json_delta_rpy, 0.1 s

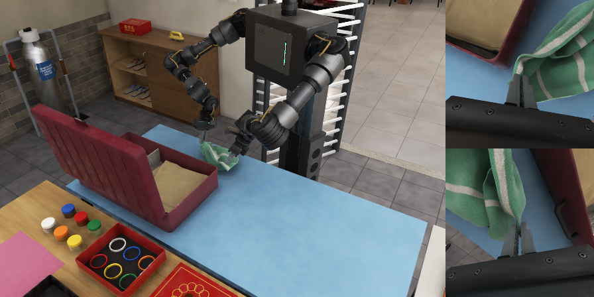R 367 -215 115, 25 -1 -97, 97 -2 25, 7. L 368 -6 114, 41 -31 -86, -82 -53 -21, 3. Base. Camera 1120 1037 1104, -47 -67 -58, -81 59 -3

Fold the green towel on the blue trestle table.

{"right": {"position": {"x": -6.0, "y": 4.5, "z": 5.2}, "rotation": {"roll": -0.3, "pitch": -1.0, "yaw": -1.2}, "grip": 0.07}, "left": {"position": {"x": -1.7, "y": 5.0, "z": 5.8}, "rotation": {"roll": 0.8, "pitch": -0.9, "yaw": -1.0}}}
